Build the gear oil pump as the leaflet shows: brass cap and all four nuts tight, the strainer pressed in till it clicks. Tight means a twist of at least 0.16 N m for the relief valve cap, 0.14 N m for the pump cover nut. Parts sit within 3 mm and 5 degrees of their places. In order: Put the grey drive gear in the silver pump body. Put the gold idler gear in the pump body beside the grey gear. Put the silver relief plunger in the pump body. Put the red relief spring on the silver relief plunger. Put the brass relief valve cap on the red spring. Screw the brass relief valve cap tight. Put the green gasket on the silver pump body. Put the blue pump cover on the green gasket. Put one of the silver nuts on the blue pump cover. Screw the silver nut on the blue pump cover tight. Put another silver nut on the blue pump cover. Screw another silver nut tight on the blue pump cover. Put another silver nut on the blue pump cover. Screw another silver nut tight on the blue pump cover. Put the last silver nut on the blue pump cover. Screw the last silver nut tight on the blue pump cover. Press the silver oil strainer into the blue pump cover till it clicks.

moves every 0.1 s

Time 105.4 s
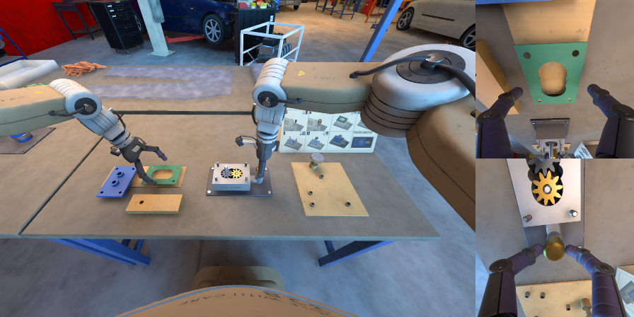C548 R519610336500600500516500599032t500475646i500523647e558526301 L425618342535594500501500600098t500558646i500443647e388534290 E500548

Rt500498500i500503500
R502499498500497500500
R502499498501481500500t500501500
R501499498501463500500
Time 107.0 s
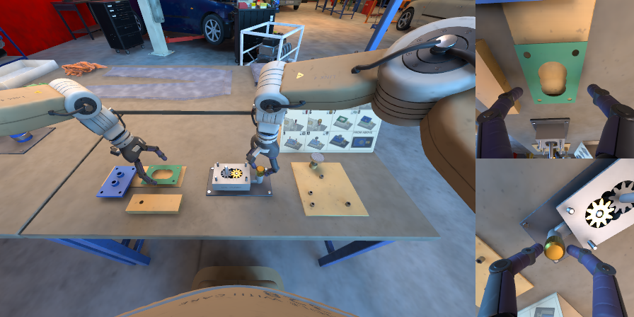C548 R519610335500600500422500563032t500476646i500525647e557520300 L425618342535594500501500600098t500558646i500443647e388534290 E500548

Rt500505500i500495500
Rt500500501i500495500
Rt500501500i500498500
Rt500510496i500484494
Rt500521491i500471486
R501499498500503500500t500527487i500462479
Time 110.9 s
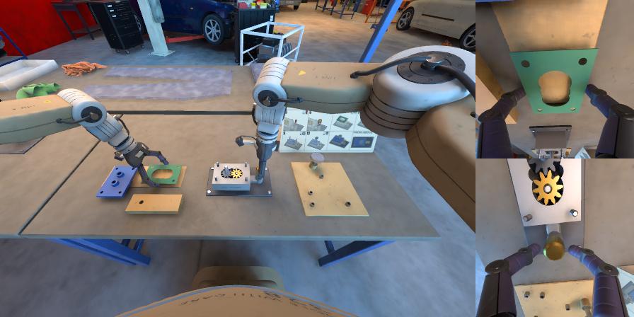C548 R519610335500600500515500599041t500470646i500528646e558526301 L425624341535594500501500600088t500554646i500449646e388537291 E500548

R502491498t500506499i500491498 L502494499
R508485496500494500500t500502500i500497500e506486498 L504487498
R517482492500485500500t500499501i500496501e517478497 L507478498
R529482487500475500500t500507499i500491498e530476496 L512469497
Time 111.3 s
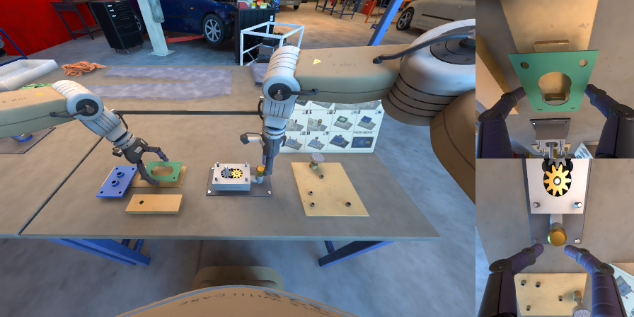C548 R524604333500600500500500600030t500475646i500521646e563520300 L427617341535594500501500600087t500553646i500449646e388535290 E500548

R541486483500466500500t500519494i500475490 L517463497
R548491481500459500500t500504500i500499500 L521462497
R550494480499456500500t500503499i500494499 L525466496
R550495479499455499500t500493504i500512506 L530474496
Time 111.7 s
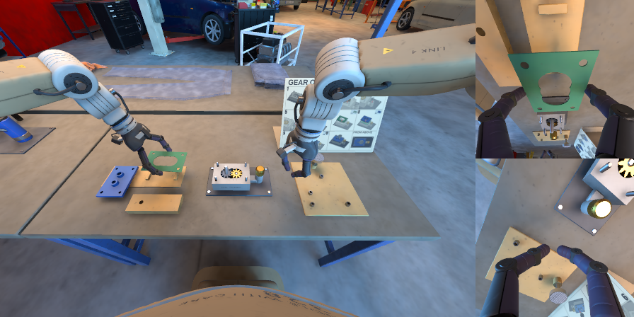C548 R544600326500600501441499581009t500485644i500511644e584512297 L437602340535594500500499600087t500553646i500449646e389527290 E500548

R550497479499454499500e543488482 L536484496
R549499480499456500500e541494481 L541493495
R550499480499455500500e542499479 L544497495
R551499479500455499500 L546498495
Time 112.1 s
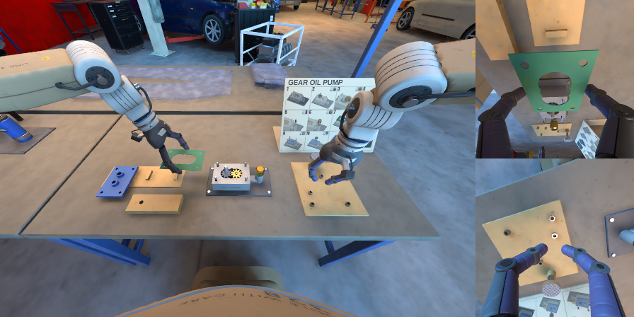C548 R566600317499600501403499526020t500481646i500518647e604509287 L455600339535594500501500600087t500553646i500449646e397526295 E500548

R549499480500456499500i500501500 L545498495
R548500480500456499500 L545499494
R545502482500458499500 L545499495
R540503483499462499500e523504476 L543500495
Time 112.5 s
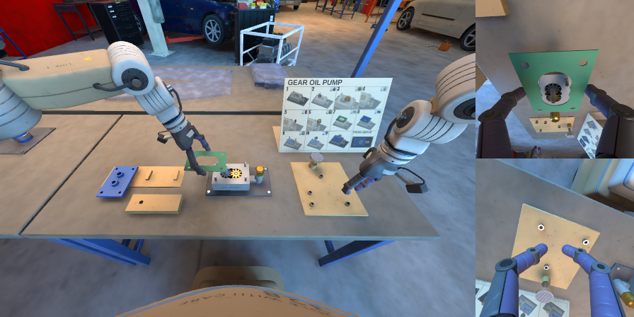C548 R584601310499600501405499470021t500481646i500518647e620511274 L472600337535594500501500600087t500553646i500449646e409526300 E500548

R537504484499465499500 L542502495
R529503488500473499500 L535507496
R519502491501481499500 L530513496
R510501494500489499500 L521515497
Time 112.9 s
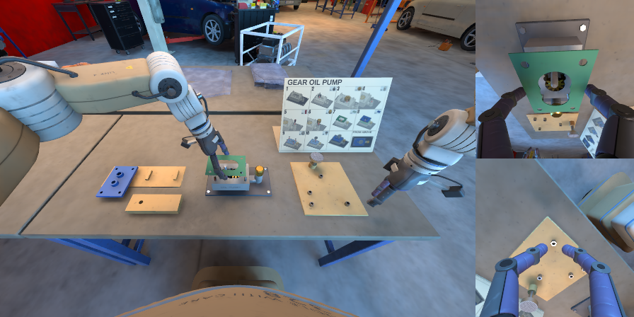C548 R597603305499600500427499432021t500481646i500519647e628514265 L489604336535594499501500600087t500553646i500449646e422529303 E500548

L512511498
R500498499500499499500 L506507499
R499498499 L502502498
hold
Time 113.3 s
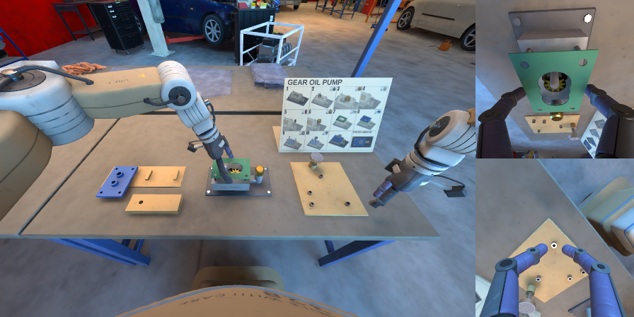C548 R598603304500600500428500430021t500481646i500519647e628514264 L492607336535594500501500600087t500553646i500449646e425531303 E500548

hold
hold
hold
hold
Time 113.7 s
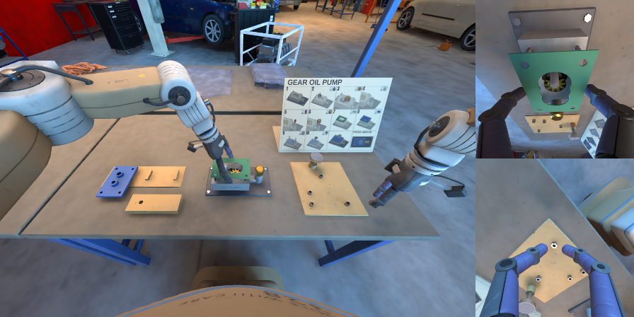C548 R598603304500600500428500430021t500481646i500519647e628514265 L492607336535594500501500600087t500553646i500449646e425531303 E500548

R497498499 L497499499
hold
R498498499
hold
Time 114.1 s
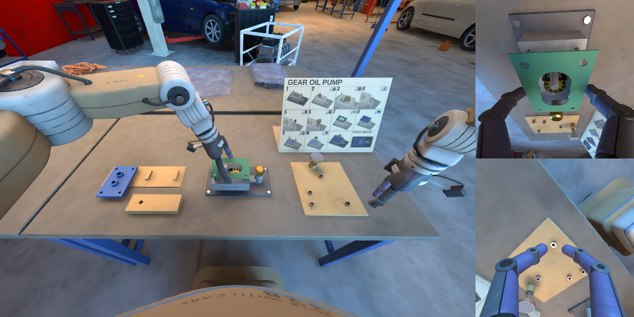C548 R597603305500600500428500430021t500481646i500519647e628514265 L492607336535594500501500600087t500553646i500449646e425531303 E500548

hold
L498500498500500497500
L498501498501500495500
L498502498501500496500
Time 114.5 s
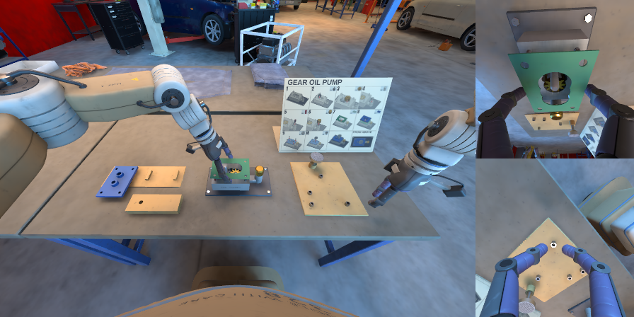C548 R597603305500600500428500431021t500481646i500519647e628514265 L492608336539592501501499600087t500553646i500449646e422533303 E500548

L499502498
L500503499
L499504499
L499505499
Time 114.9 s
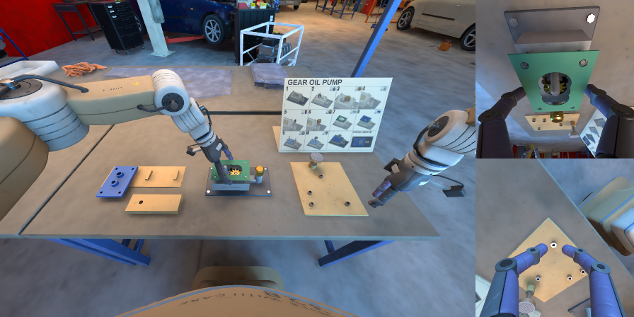C548 R597603305500600500428500431021t500481646i500519647e628514265 L492610336540592500501499600087t500553646i500449646e421534303 E500548

L498506499
L499506498
L499506498
L499504499
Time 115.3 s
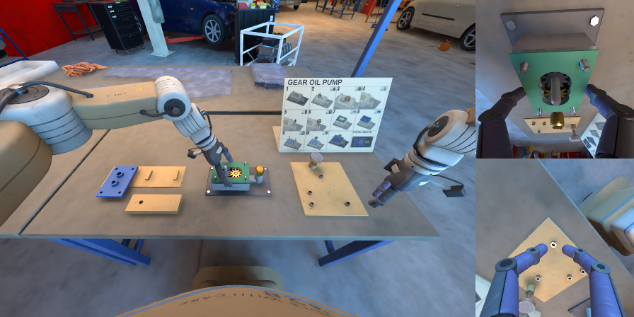C548 R597603305500600500428500431021t500481646i500519647e628514265 L492613335539592500501499600087t500553646i500449646e421536303 E500548

L499502499
hold
hold
hold
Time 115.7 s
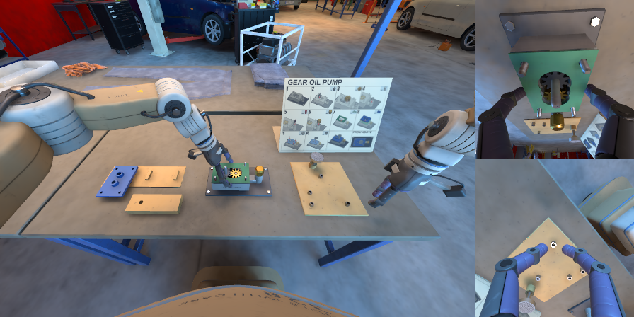C548 R597603305500600500428500431021t500481646i500519647e628514265 L492614336540592500501499600087t500553646i500449646e421537303 E500548

Lt500499500i500501500
Lt500499500i500500501
Lt500502500i500498500
Lt500505500i500496500
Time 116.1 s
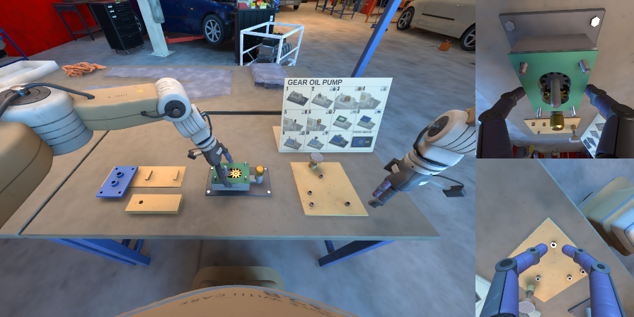C548 R597603305500600500428500431021t500481646i500519647e628514265 L492614336540592500501499600090t500554646i500448647e421537303 E500548

Lt500506500i500494500
Lt500503500i500495500
hold
hold
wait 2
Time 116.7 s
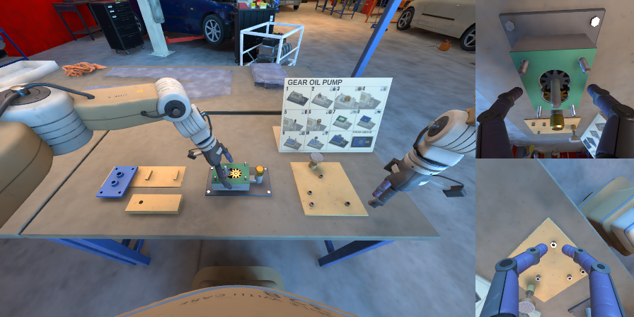C548 R597603305500600500428500431021t500481646i500519647e628514265 L492614336540592500501499600098t500558646i500443647e421537303 E500548

L498495499
L497489499
L491481498500500501500
R499498499 L482473498500500504500
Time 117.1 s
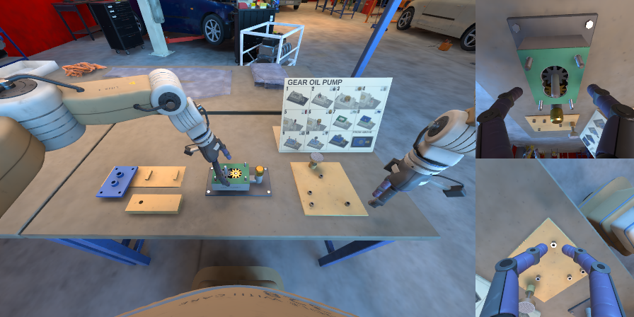C548 R597603305500600500428500431021t500481646i500519647e628514265 L490609335539592501500499600099t500558646i500443647e419534303 E500548

L471474498500500506500
L459481498500500508500
L451489498499500510500
L447496498499500511500e486480493
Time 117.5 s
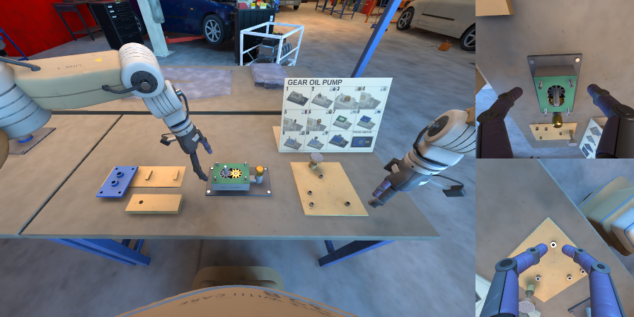C548 R597603305500600500428500430021t500481646i500519647e628514265 L471601335526596501500499600099t500558646i500443647e412526301 E500548

L445499497500501512500e486476491
L444498497500501512500e487480491
L446498498499500511500e489485492
L445499498499500511500e491485492
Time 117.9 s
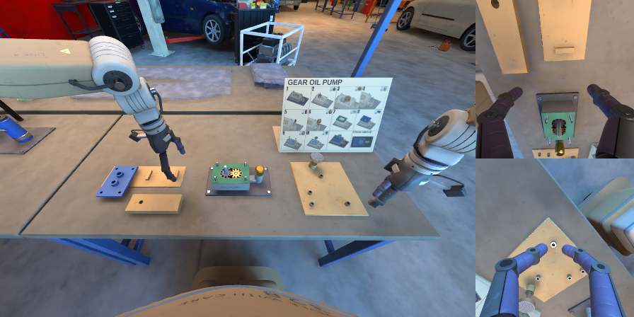C548 R597603305500600500428500431021t500481646i500519647e628514265 L446601335510600500501500600099t500558646i500443647e405517296 E500548

L445499498500500512500e491487492
L446499498500500512500e491492493
L446499498500500512500e491495494
L446499498500500512500
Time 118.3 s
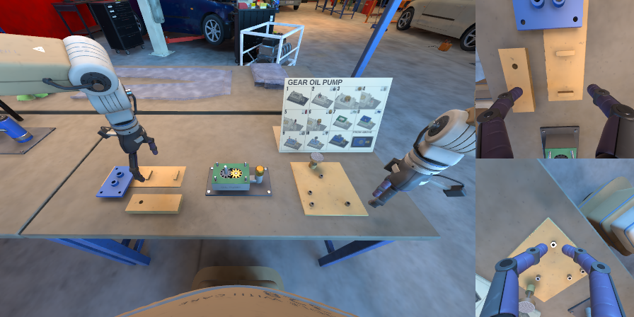C548 R598603305500600500428500431021t500481646i500519647e628514265 L422601334492600500501500600099t500558646i500443647e399513292 E500548

L446499498500500512500
L446499498500500512500
L448501498500500511500
L451504498500500511500
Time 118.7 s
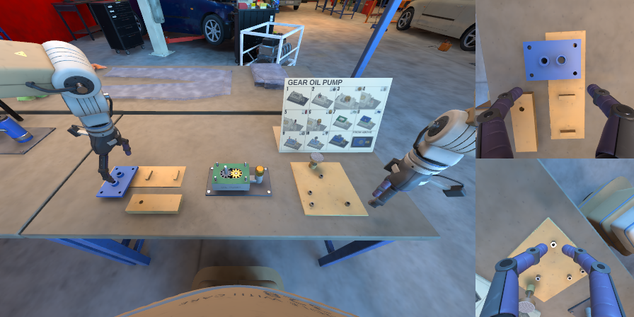C548 R598603305500600500428500431021t500481646i500519647e628514265 L401602334478598500501501600099t500558646i500443647e394513290 E500548

L461511498501500509500
L476520498501500506500
L488523498
L495519499
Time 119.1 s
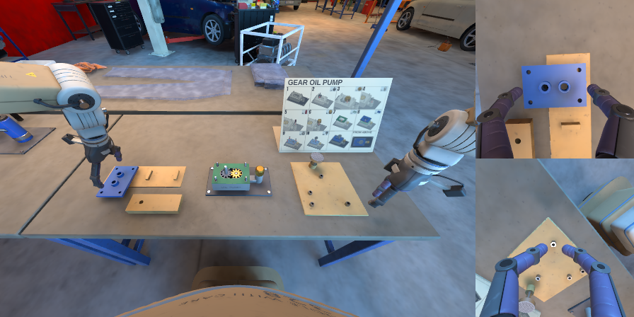C548 R598603305500600500428500431021t500481646i500519647e629514265 L388610334469595500501500600099t500558646i500443647e392518290 E500548

L499511499
L501504499
hold
hold
hold
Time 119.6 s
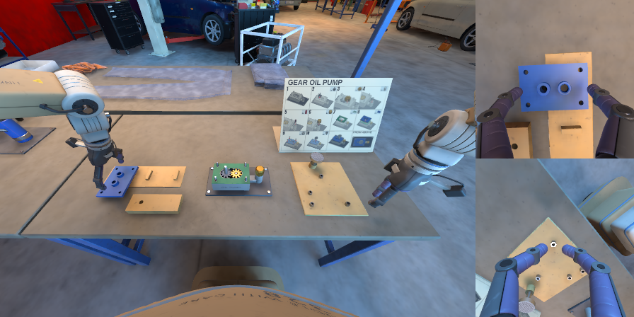C548 R598603305500600500428500431021t500481646i500519647e629514265 L388613334469595500501500600099t500558646i500443647e392520291 E500548

hold
hold
L501499498
hold
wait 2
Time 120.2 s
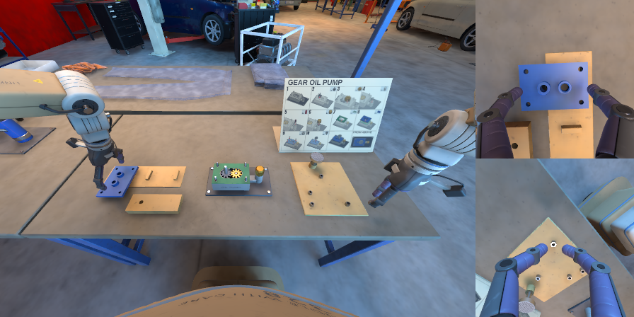C548 R598603305500600500428500431021t500481646i500519647e629514265 L389613334469595500501500600099t500558646i500443647e392520291 E500548

L499502499t500487500i500512500
L499505498
L500509498i500511500
L500512498t500496500
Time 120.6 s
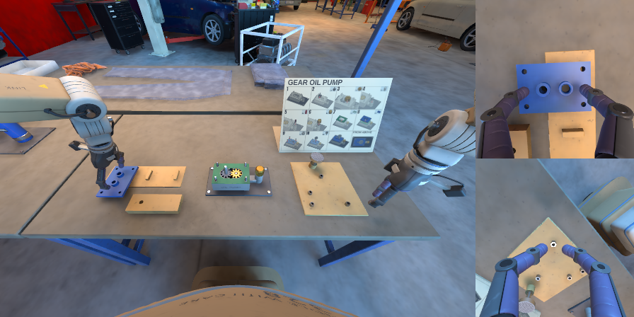C548 R598603305500600500428500431021t500481646i500519647e629514265 L389616333469595500501500600075t500545646i500454647e392521291 E500548

L500509499t500508500
L500506499t500507500i500502500
Lt500499500i500502500
Lt500494500
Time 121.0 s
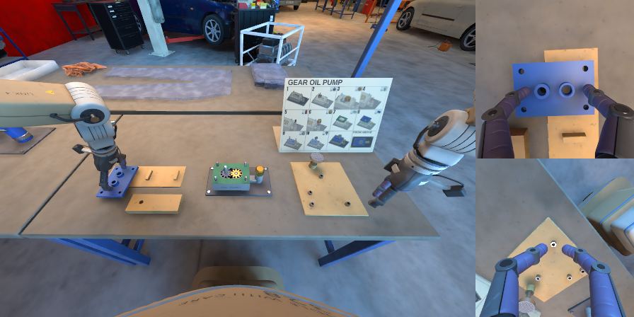C548 R598603305500600500428500431021t500481646i500519647e629514265 L389619333469595500501500600077t500549646i500456647e392523292 E500548

Lt500493500
Lt500499500i500502500
Lt500497500i500505500
hold
Li500505500
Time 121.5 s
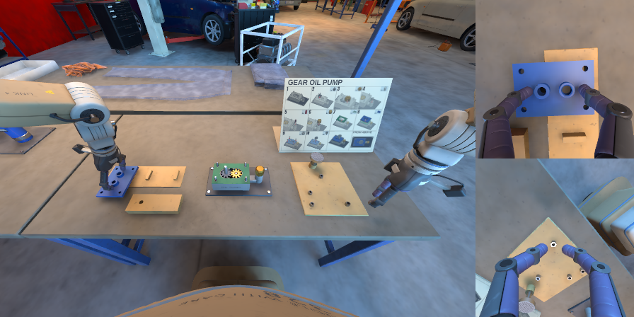C548 R598603305500600500428500431021t500481646i500519647e629514265 L389619333469595500501500600069t500544646i500458647e392523292 E500548

Lt500496500i500505500
Lt500496500i500505500
Lt500496500i500501500
Lt500495500
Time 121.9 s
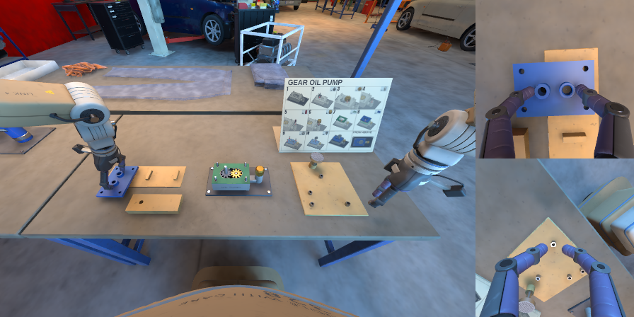C548 R598603305500600500428500431021t500481646i500519647e629514265 L389619333469595500501500600060t500539647i500462647e392523292 E500548

Lt500495500i500499500
Lt500499500i500502500
Lt500496499i500510499
Lt500492498i500517497
Lt500489497i500519496
Lt500489498
Lt500488498i500518497
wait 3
L500496499
L501493499
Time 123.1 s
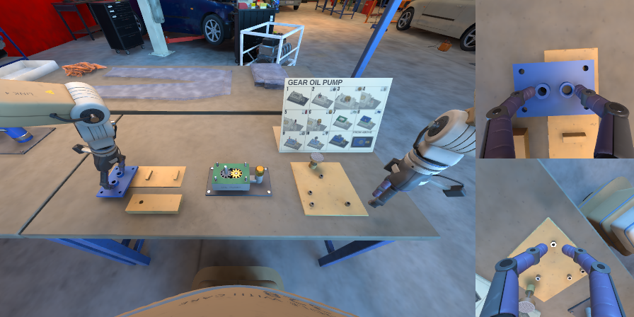C548 R598603305500600500428500431021t500481646i500519647e629514265 L389618333469595500501500600056t500537646i500464647e392523292 E500548

L506486499500502500500
L513481499499505499500
L524476499499510498500
L532474499499514498500
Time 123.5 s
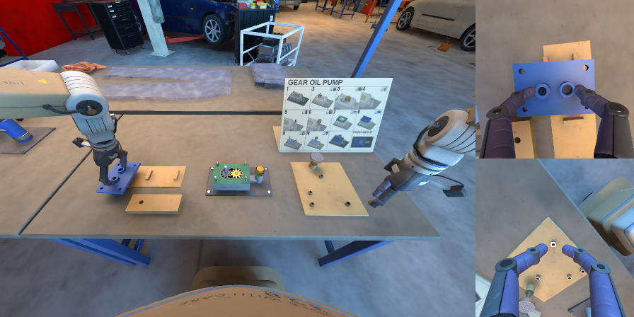C548 R598603305500600500428500431021t500481646i500519647e629514265 L395611334471596502509501600056t500537646i500464647e393518291 E500548

L536474499498516498500
L538474499498516497500
L538475499499516497500
L539475499499517497500
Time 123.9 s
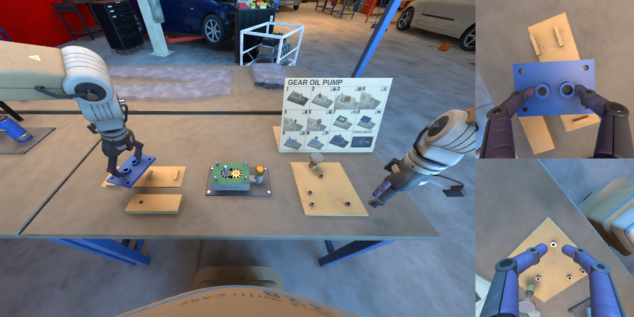C548 R598603305500600500428500431021t500481646i500519647e629514265 L411601334475597507534502594056t500537646i500464647e398511291 E500548

L539481499499517498500
L541487499499518498500e522489504
L542492500500518498500e523492505
L543496500500519498500e523497506
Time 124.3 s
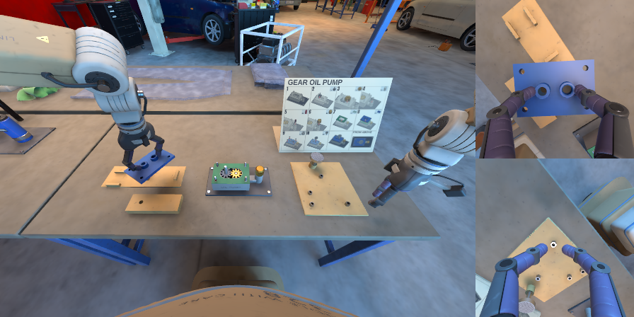C548 R598603305500600500428500431021t500481646i500519647e628514265 L429595334480597512558501582056t500537646i500464647e407506292 E500548

L544498499500520498500e525499507
L544499499501520499500e526499506
L545498499501520499500e527500506
L544499499501519499500e527500505
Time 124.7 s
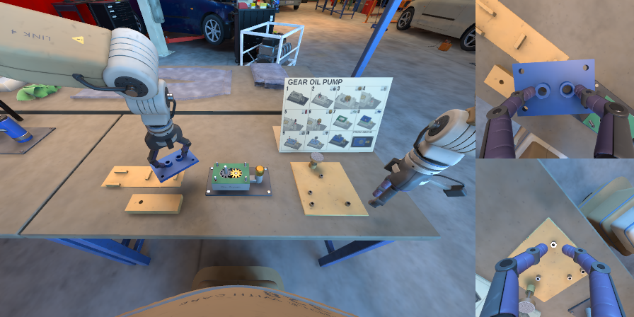C548 R597603305500600500428500431021t500481646i500519647e628514265 L447595335485597517577500563056t500537646i500464647e418505295 E500548

L544498500502519499500e529499503
L543498499502519499500
L542499499502519500500
L540500499503518500500
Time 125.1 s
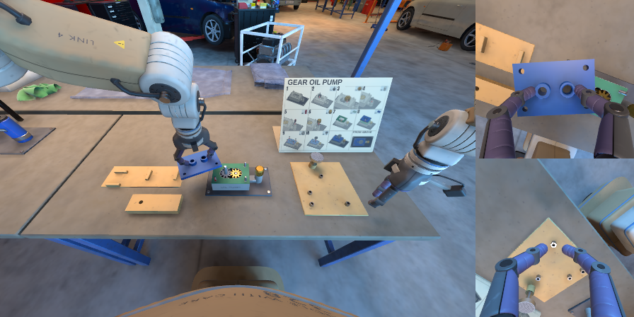C548 R597603305500600500428500431021t500481646i500519647e628514265 L469595335492597523594499535056t500537646i500464647e430505296 E500548

L538501500503517500500
L535502499503516500500
L533503499503515501500
L530503499503514501500
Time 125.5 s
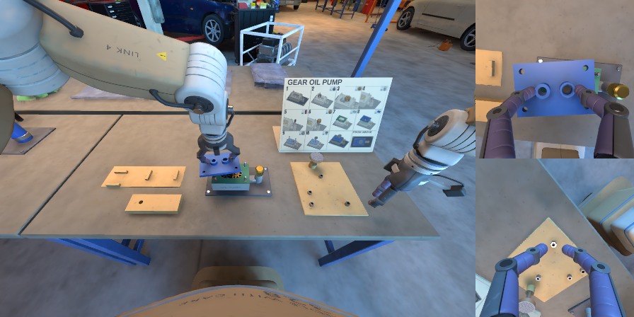C548 R597603305500600500428500431021t500481646i500519647e628514265 L484597335497596528599499513056t500537646i500464647e442507295 E500548

L522502499502510500500
L514500499502507500500
L506499499
hold
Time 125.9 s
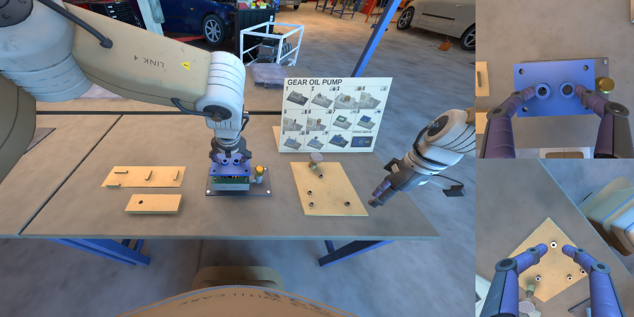C548 R597603305500600500428500431021t500481646i500519647e628514265 L493598336500595531600501499056t500537646i500464647e448508295 E500548

hold
hold
hold
hold
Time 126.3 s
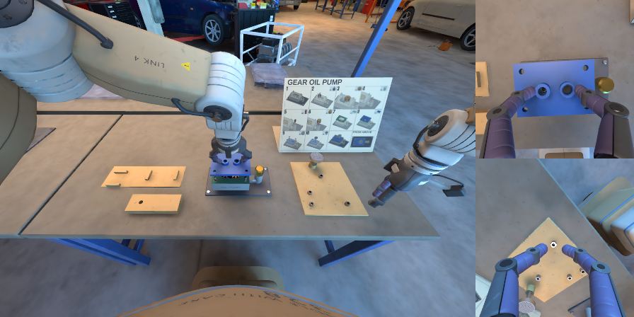C548 R597603305500600500428500431021t500481646i500519647e628514265 L493598336500595531600500499056t500537646i500464647e448508295 E500548

L498497499
hold
hold
L498498498
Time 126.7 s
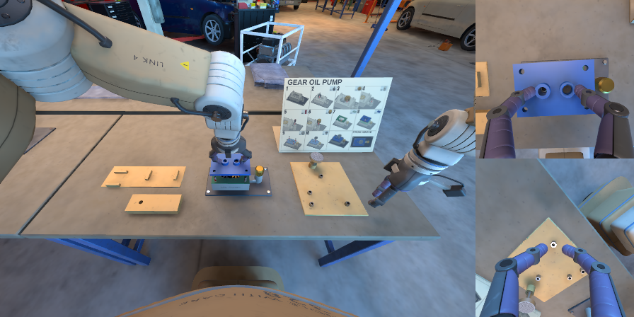C548 R597603305500600500428500431021t500481646i500519647e628514265 L493598336500595531600500499056t500537646i500464647e447508295 E500548

hold
hold
L499499499500501500500
L498500498
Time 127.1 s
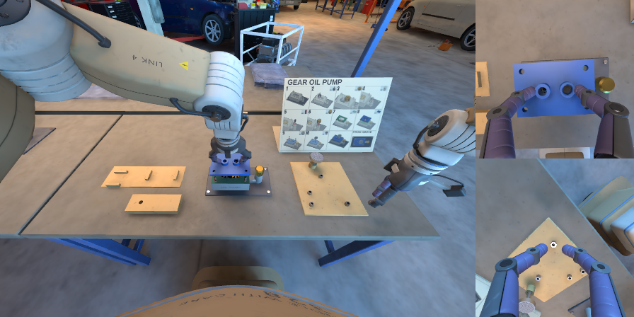C548 R597603305500600500428500431021t500481646i500519647e628514265 L493598335500595531600500499056t500537646i500464647e447508295 E500548

L498500498500501500500
L499500498
L499501498
L499502498
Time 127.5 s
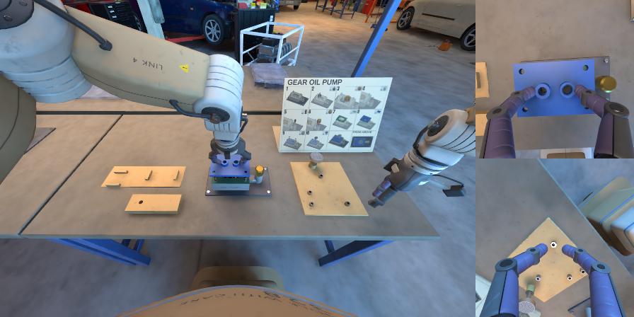C548 R597603305500600500428500431021t500481646i500519647e628514265 L493600335500595531600501498056t500537646i500464647e447509295 E500548

L499506498
L499509499
L499510499
L499510499
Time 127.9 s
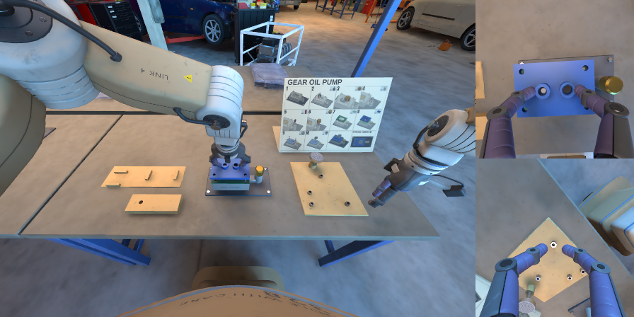C548 R597603305500600500428500431021t500481646i500519647e628514265 L492604335500595531600501498056t500537646i500464647e447512296 E500548

L499510498
L499509499
L499506499
L499503498
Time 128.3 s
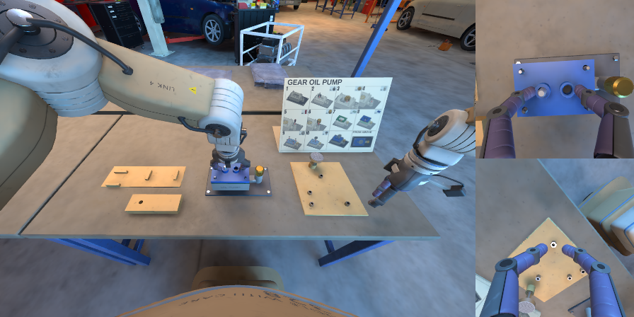C548 R597603305500600500428500431021t500481646i500519647e628514265 L492609335500595531600501498056t500537646i500464647e448515297 E500548

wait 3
L499498499t500494499i500509498
Lt500499500i500501500
Lt500502500i500498500
Lt500504500i500496500
Lt500507500i500493500
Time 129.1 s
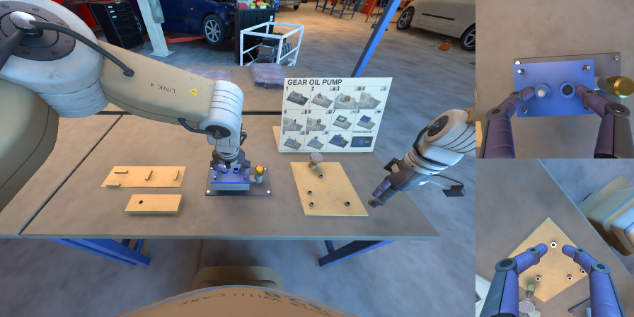C548 R597603305500600500428500431021t500481646i500519647e628514265 L492609335500595531600501498061t500539646i500462647e448515297 E500548

L499499499
Lt500503500i500496500
Li500499500
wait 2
L498495499
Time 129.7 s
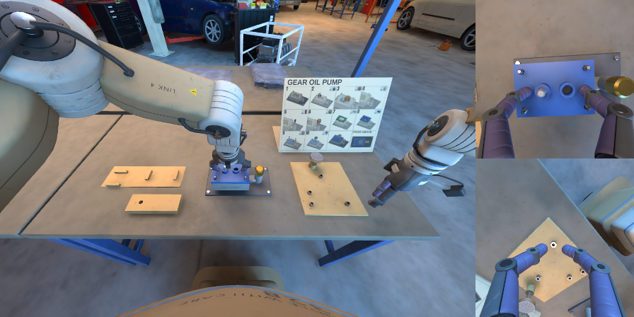C548 R597603305500600500428500431021t500481646i500519647e628514265 L492609335500595531600501498071t500545646i500456647e448515297 E500548

L497490499
L491481497
L482472495
L473468494
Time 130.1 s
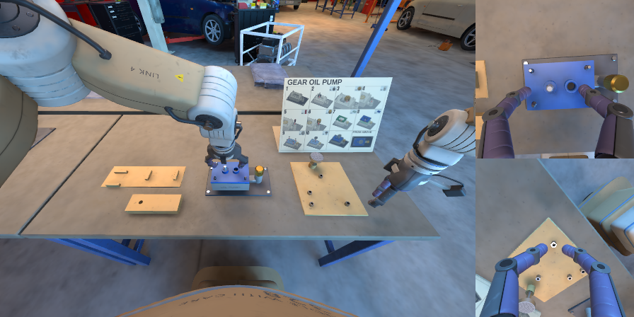C548 R597603305500600500428500431021t500481646i500519647e628514265 L489602334500595531600500498071t500545646i500456647e443509296 E500548

L465468493
L458474492e463478492
L454483490
L450491489
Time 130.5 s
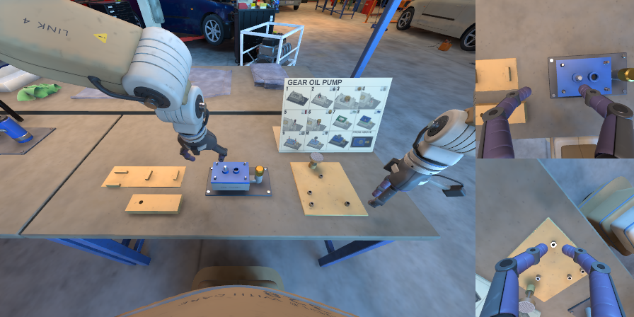C548 R597603305500600500428500431021t500481646i500519647e628514265 L472591331501595531600500498071t500545646i500456647e426500293 E500548

L448497489
L452502490
L456505491
L466505493
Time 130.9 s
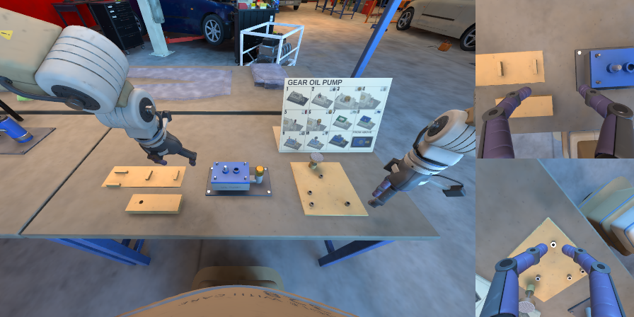C548 R597603305500600500428500431021t500481646i500519647e628514265 L451592327501595531600500498071t500545646i500456647e406500289 E500548

L478504494
L488503496
hold
hold
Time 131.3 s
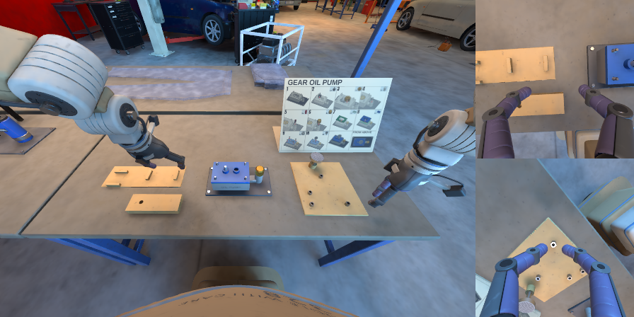C548 R598603305500600500428500431021t500481646i500519647e628514265 L445593326501595531600500498071t500545646i500456647e401501287 E500548

hold
hold
B501501500
B504508500
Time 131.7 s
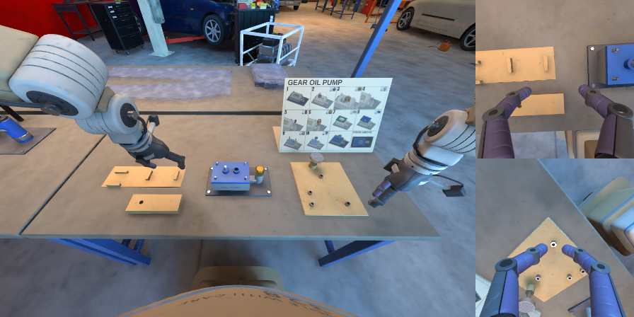C548 R597603305500600500428500431021t500481646i500519647e628514265 L445593326500595531600501498071t500545646i500456647e401501287 E500548

B510521500
L496500500 B516533500
B521543500
B523548500
